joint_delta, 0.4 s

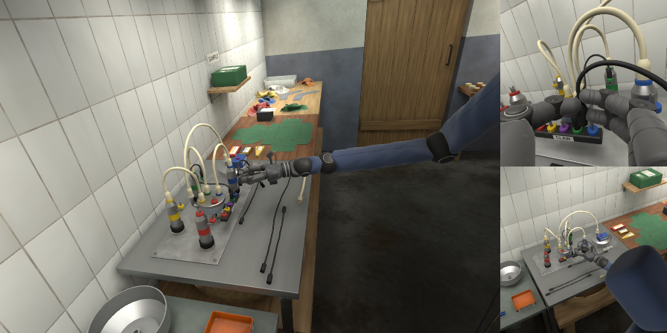R joints -3 34 9 89 -4 -2 139, 856 -667 153, 99 -10 -5, -11 -96 -27, 1, tips 0 -15 159, 15 3 160, -15 14 160. Torso joints 937. Base. Camera 883 288 701, -8 -88 -47, -98 15 -12

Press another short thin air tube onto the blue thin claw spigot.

R539533469425468592460499t500519487i500485491m500484491 B500500500
